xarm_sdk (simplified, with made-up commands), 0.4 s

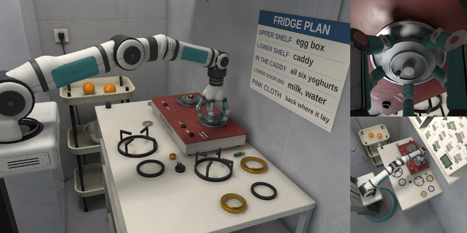R 783 192 97, 0 0 -100, -2 -100 0, 73, tips 0 -44 146, 41 -13 146, 26 36 146, -27 37 146, -43 -13 146. Base. Camera 239 -820 626, 31 85 -42, 94 -33 2
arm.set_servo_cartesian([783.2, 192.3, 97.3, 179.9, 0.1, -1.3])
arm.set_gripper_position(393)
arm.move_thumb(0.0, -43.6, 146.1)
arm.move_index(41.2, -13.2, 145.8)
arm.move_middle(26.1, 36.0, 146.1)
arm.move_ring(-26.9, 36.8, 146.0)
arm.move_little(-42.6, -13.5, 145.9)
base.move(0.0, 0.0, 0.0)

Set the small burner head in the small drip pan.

arm.set_servo_cartesian([783.2, 192.1, 95.9, 179.9, 0.1, -1.3])
arm.set_gripper_position(405)
arm.move_thumb(0.0, -44.8, 146.1)
arm.move_index(42.3, -13.3, 145.8)
arm.move_middle(26.2, 37.0, 146.1)
arm.move_ring(-26.9, 37.8, 146.1)
arm.move_little(-43.8, -13.6, 146.0)
base.move(0.0, 0.1, 0.0)
